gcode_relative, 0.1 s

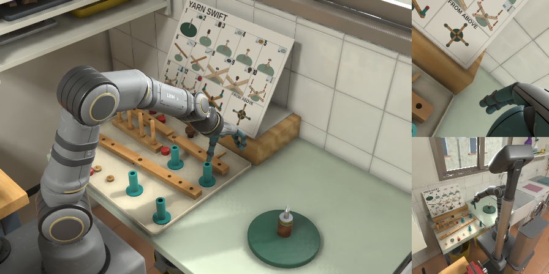R 516 -20 139, 0 1 -100, 98 -21 0, 81, tips 13 -9 104, 18 88 105, 3 88 105. Base. Camera -265 -717 991, 57 56 -61, 70 -72 0

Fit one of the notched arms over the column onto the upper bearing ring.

G91 G1 X2.7 Y23.1 Z-3.3 A-0.1 B0.0 C1.1 S80.6
